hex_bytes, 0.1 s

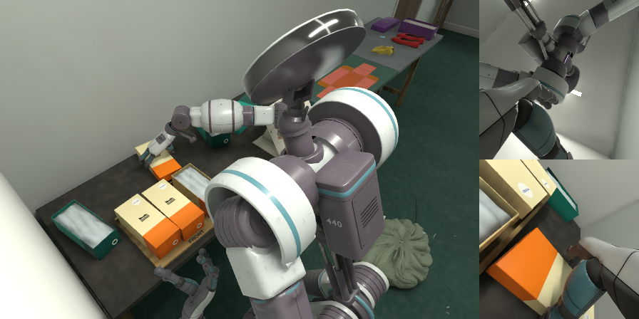R -366 1034 1072, -22 94 28, -79 0 -62, 105, tips 26 -1 155, 30 124 153, 5 124 155. L -151 795 421, -51 -82 27, -85 52 -3, 119, tips 21 14 152, 30 -130 154, 6 -130 154. Base. Camera 1100, 0 70 72, 100 0 0

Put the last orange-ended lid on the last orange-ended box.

7DF7F87848008008003F6800800800800800800800800800800800800800800800000800800800800800800800800800800800800
